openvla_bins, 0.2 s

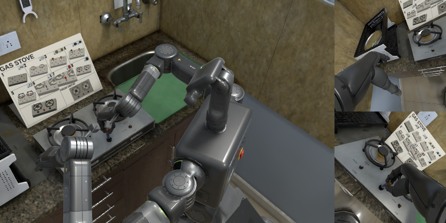R -247 77 1396, -6 69 72, -85 -41 32, 5, tips 15 37 124, 23 55 125, 6 58 125, -10 43 56, -22 42 51. L -336 186 1077, -6 69 73, 89 36 -27, 96, tips 15 12 123, 21 -106 124, 4 -106 125, -13 -107 122, -28 -104 102. Base. Camera 2039, 6 -69 -72

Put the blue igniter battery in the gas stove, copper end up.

129 128 129 128 128 128 0 128 128 128 128 128 128 128 128 128 128 128 128 128 128 128 128 128 128 128 128 128 255 128 128 128 128 128 128 128 128 128 128 128 128 128 128 128 128 128 128
